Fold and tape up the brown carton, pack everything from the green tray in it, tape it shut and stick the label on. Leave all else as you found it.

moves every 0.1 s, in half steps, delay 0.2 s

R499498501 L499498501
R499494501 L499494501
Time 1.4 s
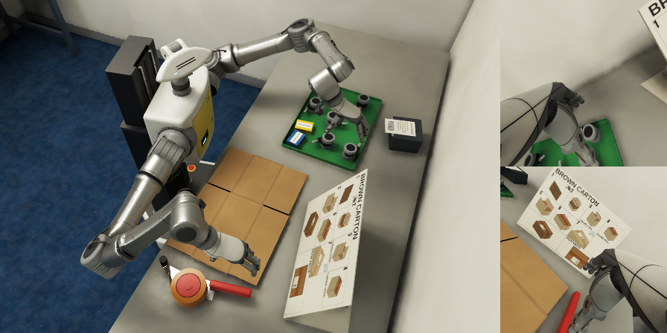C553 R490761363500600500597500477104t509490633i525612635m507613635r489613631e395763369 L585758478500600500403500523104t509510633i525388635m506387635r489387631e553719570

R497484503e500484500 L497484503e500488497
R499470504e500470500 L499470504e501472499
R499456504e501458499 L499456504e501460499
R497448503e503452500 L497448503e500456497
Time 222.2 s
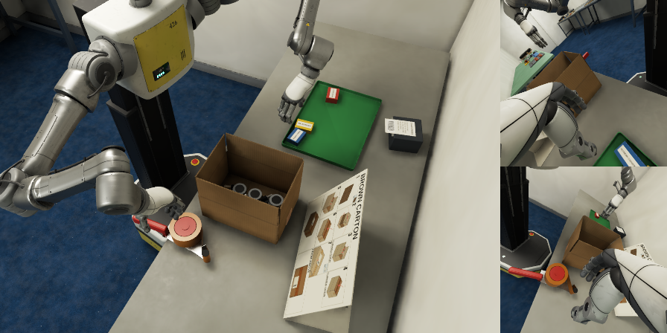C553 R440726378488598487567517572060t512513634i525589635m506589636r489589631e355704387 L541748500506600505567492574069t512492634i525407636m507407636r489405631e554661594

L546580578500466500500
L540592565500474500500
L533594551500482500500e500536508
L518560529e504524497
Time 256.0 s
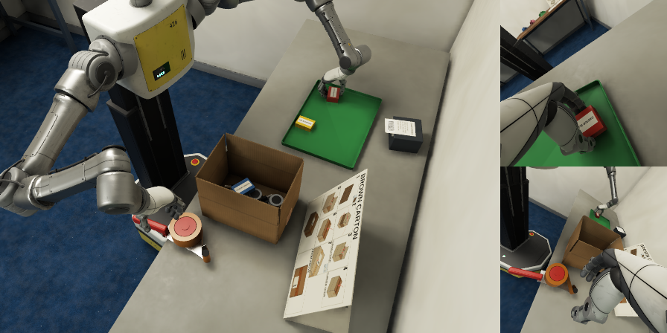C553 R441726378488598487567518572060t512513634i525589635m506589636r489589631e355704387 L594795572518598495594481473048t513482634i525418635m506418635r489420631e552687603

L497438496t501487498r500502499e498458511
L492418489t501487498
L483412465t501487498
L468420433500500500500t501487498r500501500
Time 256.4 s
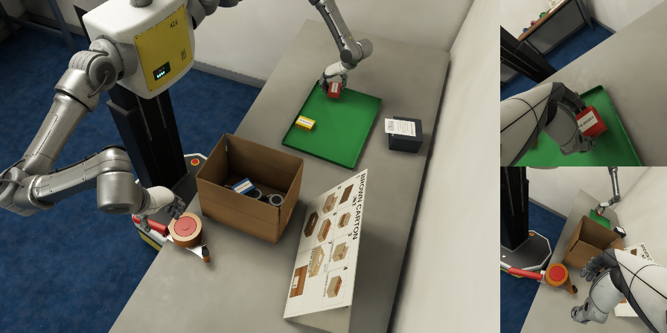C553 R441726378488598487567518572060t512513634i525589635m506589636r489589631e355704387 L594785572519598495594481473047t513481634i525419635m507419635r489420631e551681605

L459434406t501487498
L452448393500500498500t501487498e514480467
L449458388t501487498e518486456
L446464384t501487498i499507499e522496445
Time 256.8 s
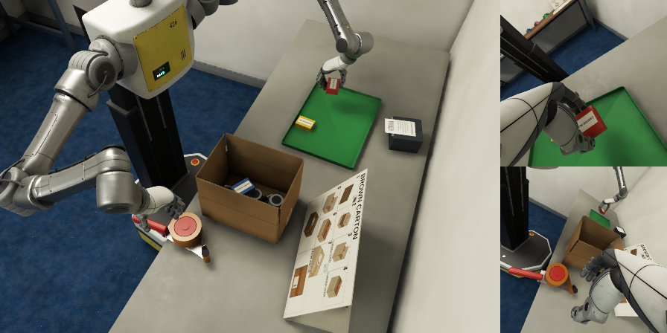C553 R440726378488598487567518572060t512513634i525589635m506589636r489589631e355704387 L587769556519598495594480473047t513481634i525419635m507419635r489419631e551673606

L445468387498500500500t501487498r500502500e522500438
L445468387498500498500t501487498
L445468389498500498500t501487498
L443466389498500498500t501487498
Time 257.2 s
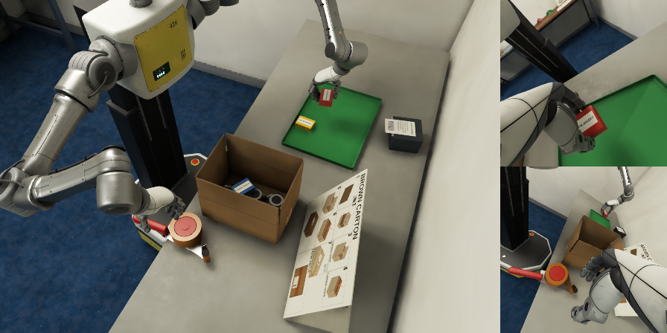C553 R440726378488598487567518572060t512513634i525589635m506589636r489589631e355704387 L575762531521598495594479473047t513481634i525419635m507419635r489419631e555670595

L443464391t500487498e515498422
L442460391498502498500t500487498e512492416
L440456396t500487498e507488415
L439452398498500498500t500487498e503486414
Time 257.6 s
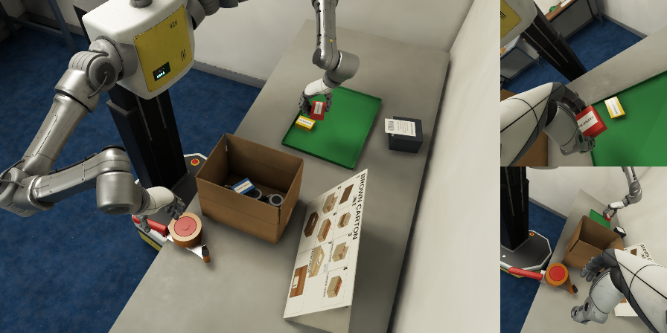C553 R440726378488598487567518572060t512513634i525589635m506589636r489589631e355704387 L565755509522597494594477473047t513481634i525419635m507419635r489420631e559670580

L439448398t500487498e499486413
L439446400498500498500t500487498e494482407
L440444404t500487498
L438444402498500498500t500487498
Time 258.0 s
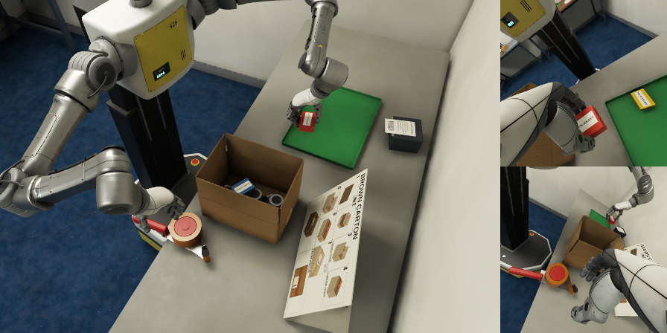C553 R440726378488598487567518572060t512513634i525589635m506589636r489589631e355704387 L550743483524597493593475473047t513481634i525419635m507419635r489420631e560666561

L438448402t500487498
L437452400498500498500t500487498e469480396
L437460398t500487498e461480396
L438470396498500498500t500487498e454494391
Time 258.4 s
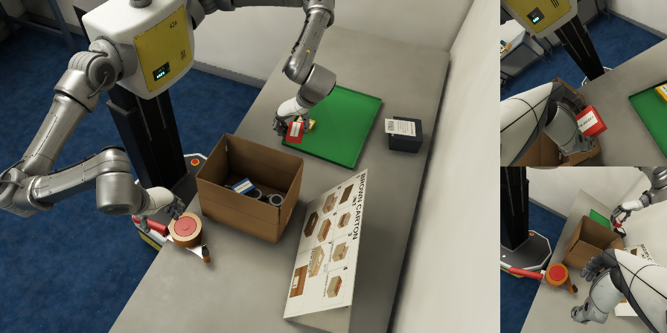C553 R440726378488598487567518572060t512513634i525589635m506589636r489589631e355704387 L537732460525597493593474473047t513481634i525419635m507419635r489420631e556663541

L440480392t500487498e443500387
L441488389498502498500t500487498
L443498389t500487498i500507499
L443508389498500498500t500487498e410524387
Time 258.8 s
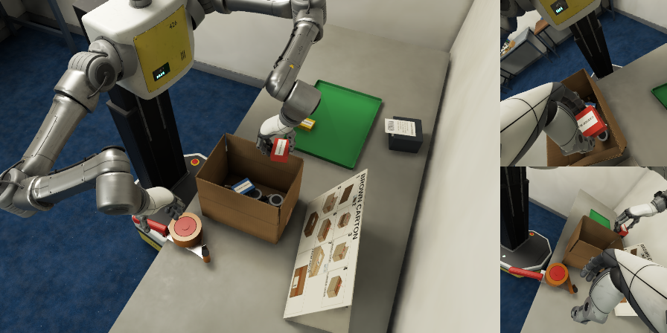C553 R440726378488598487567518572060t512513634i525589635m506589636r489589631e355704387 L523726436526596493592474473047t513481634i525419635m507419635r489420631e546659517

L457512417t500487498e422518414
L480506463t500487498r500502499
Lt500487498
Lt500487498
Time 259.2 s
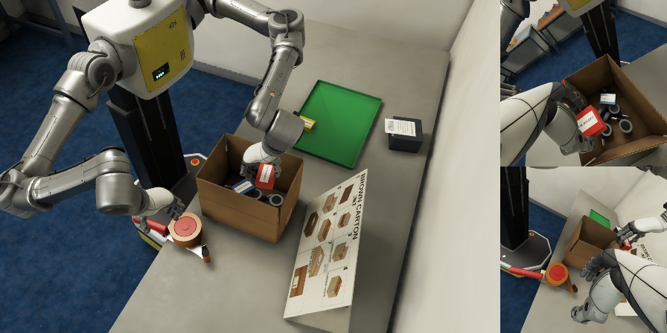C553 R440726378488598487567517572060t512513634i525589635m506589636r489589631e355704387 L512728415526596493592473472047t513481634i525419635m507419635r489420631e529663495

Lt500487498
Lt500487498r500501500
L498506500t500487498
L498546502t500487498
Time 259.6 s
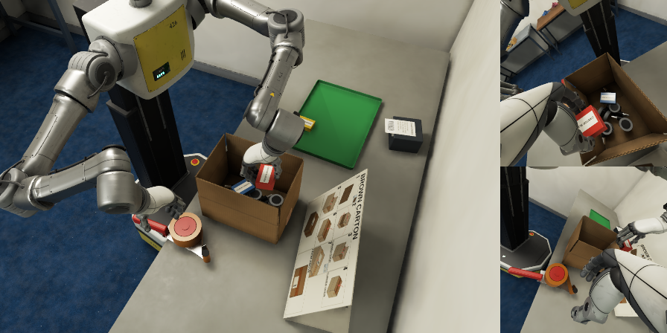C553 R441726378488598487567518572060t512513634i525589635m506589636r489589631e355704387 L513728415526596492592473473047t513481634i525419635m507419635r489420631e528663494

L499588504t500487498
L501608504t500487498r500502500e491566487
L501610504t500487498e485566487
L499608504t500487498e481566487
